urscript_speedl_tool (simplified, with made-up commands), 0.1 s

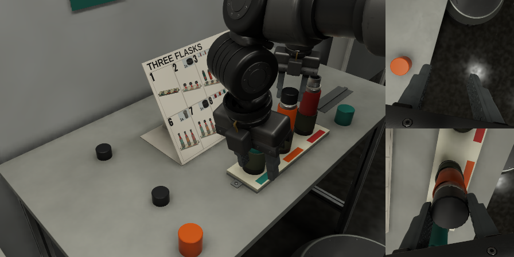R 257 491 840, -1 100 0, 95 1 -32, 43. L 111 414 471, 23 96 14, 75 -8 -66, 48. Base. Camera 687, 0 58 81, 100 0 0

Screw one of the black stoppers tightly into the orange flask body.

right: speedl(in_tool([-0.014, -0.003, -0.113, 0.02, -0.03, -1.87]), a=5)
right: rq_move(180)
left: speedl(in_tool([0.000, 0.000, 0.000, 0.00, 0.00, 0.00]), a=5)
left: rq_move(143)
set_base([0.000, 0.000, 0.00])
